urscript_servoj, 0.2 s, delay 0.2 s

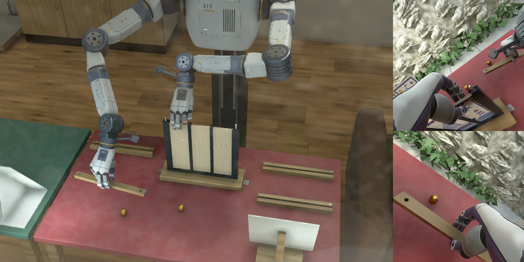R joints 73 43 -111 72 42 -33 73, 656 -322 65, 0 0 -100, 99 -14 0, 20, tips 15 28 125, 24 63 125, 6 63 125, -10 43 56, -22 42 51. L joints 84 7 -99 103 43 -88 102, 500 -85 252, 4 -1 -100, -100 -2 -4, 11, tips 15 -33 125, 24 -59 126, 6 -60 125, -10 -43 56, -22 -41 51. Torso joints 828. Base. Camera 1880 337 1419, -74 -19 -64, -22 97 -4
servoj([1.2661, 0.7536, -1.9338, 1.2539, 0.7324, -0.5800, 1.2825]) # right
rq_move(202) # right
set_thumb([0.015, 0.028, 0.125]) # right
set_index([0.024, 0.063, 0.125]) # right
set_middle([0.006, 0.063, 0.125]) # right
set_ring([-0.010, 0.043, 0.056]) # right
set_little([-0.022, 0.042, 0.051]) # right
servoj([1.4676, 0.1239, -1.7287, 1.8037, 0.7497, -1.5416, 1.7828]) # left
rq_move(225) # left
set_thumb([0.015, -0.033, 0.125]) # left
set_index([0.024, -0.059, 0.126]) # left
set_middle([0.006, -0.060, 0.125]) # left
set_ring([-0.010, -0.043, 0.056]) # left
set_little([-0.022, -0.041, 0.051]) # left
set_torso([0.828])
set_base([0.000, 0.000, 0.0000])

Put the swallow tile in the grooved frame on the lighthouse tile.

servoj([1.3968, 0.7451, -1.9112, 1.4905, 0.7617, -0.8044, 1.3208]) # right
rq_move(243) # right
set_thumb([0.016, 0.038, 0.122]) # right
set_index([0.023, 0.059, 0.124]) # right
set_middle([0.006, 0.057, 0.123]) # right
servoj([1.5490, 0.1959, -1.6366, 1.8921, 0.8465, -1.6052, 1.7317]) # left
rq_move(213) # left
set_thumb([0.015, -0.030, 0.124]) # left
set_index([0.024, -0.062, 0.125]) # left
set_middle([0.006, -0.062, 0.125]) # left
set_ring([-0.010, -0.041, 0.063]) # left
set_little([-0.021, -0.040, 0.057]) # left
set_base([0.000, 0.000, 0.0001])
